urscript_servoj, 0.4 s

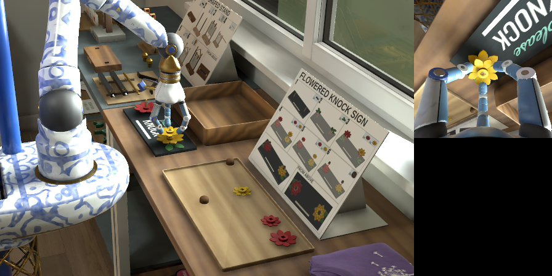R joints -79 36 -66 123 43 52 -31, 391 157 60, -2 -1 -100, 95 30 -3, 45, tips 0 -29 146, 27 14 146, -28 15 147. Torso joints 473. Base. Camera -149 -1531 930, 32 83 -46, 93 -36 2
servoj([-1.3767, 0.6286, -1.1541, 2.1394, 0.7516, 0.9028, -0.5368])
rq_move(175)
set_thumb([0.000, -0.029, 0.146])
set_index([0.027, 0.014, 0.146])
set_middle([-0.028, 0.015, 0.147])
set_torso([0.473])
set_base([0.000, 0.000, 0.0000])

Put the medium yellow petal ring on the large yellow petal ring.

servoj([-1.3590, 0.6537, -1.1322, 2.1479, 0.7908, 0.8844, -0.5669])
rq_move(202)
set_thumb([0.000, -0.027, 0.145])
set_index([0.021, 0.012, 0.145])
set_middle([-0.020, 0.012, 0.144])
set_base([0.000, 0.000, -0.0001])
